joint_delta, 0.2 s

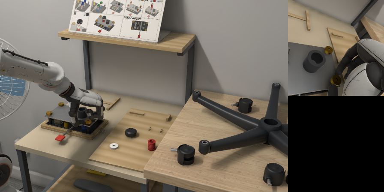R joints 0 -14 134 -49 36 51, 522 -53 57, 4 -1 -100, 86 -51 4, 16, tips 26 40 155, 25 90 157, 9 63 103, -14 59 91, -31 57 82. Torso joints 342. Base. Camera -494 -785 785, 81 39 -44, 43 -90 1

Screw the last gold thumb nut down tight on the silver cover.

R500500500500500500497t486503500i513497500m500500500r500500500l500500500 B500500500
